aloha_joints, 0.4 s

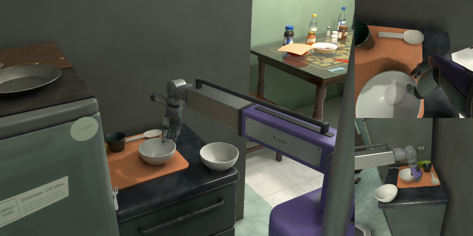R joints -14 90 242 6 -79 49, 770 232 70, -36 46 -81, 73 -39 -56, 25, tips 15 28 122, 21 68 123, 4 67 123, -13 68 119, -28 69 108. Torso joints 615. Camera -456 718 827, 82 -37 -45, -43 -90 -5
[-0.237, 1.567, 0.242, 0.098, -1.386, 0.860, 0.27, 0.015, 0.028, 0.122, 0.021, 0.068, 0.123, 0.004, 0.067, 0.123, -0.013, 0.068, 0.119, -0.028, 0.069, 0.108, 0.615]

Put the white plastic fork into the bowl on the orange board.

[-0.227, 1.601, 0.247, 0.099, -1.421, 0.853, 0.26, 0.015, 0.027, 0.122, 0.021, 0.067, 0.123, 0.004, 0.068, 0.123, -0.013, 0.068, 0.119, -0.028, 0.069, 0.108, 0.615]
